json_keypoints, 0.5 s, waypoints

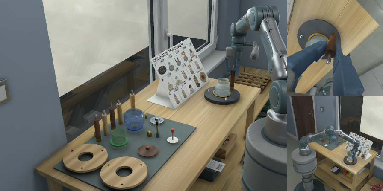R 443 -535 126, -5 12 -99, -94 -35 0, 23. Base. Camera -190 1222 946, 52 -72 -46, -82 -57 -4
{"arm": {"points": [448.2, -550.1, 245.3, 462.6, -527.7, 126.3, 422.7, -542.8, 126.3]}, "base": [0.0, 0.0, 0.000]}

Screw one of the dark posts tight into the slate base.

{"arm": {"points": [442.2, -537.1, 247.1, 457.3, -530.0, 127.1, 427.5, -543.7, 127.0]}}
